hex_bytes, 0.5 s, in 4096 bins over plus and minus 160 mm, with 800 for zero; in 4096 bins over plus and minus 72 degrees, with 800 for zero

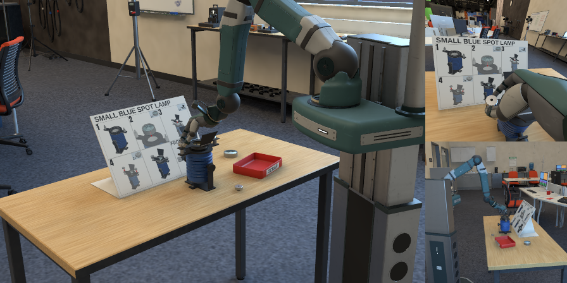R -110 566 1711, -56 82 -12, -21 0 98, 14, tips 15 26 124, 15 68 125, 6 43 74. Base. Camera 745, -1 31 95, 100 2 0

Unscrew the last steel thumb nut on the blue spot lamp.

80D7FD80983A7917B7E7A7FF8397FB8027B27EC8017FE7EF800800800
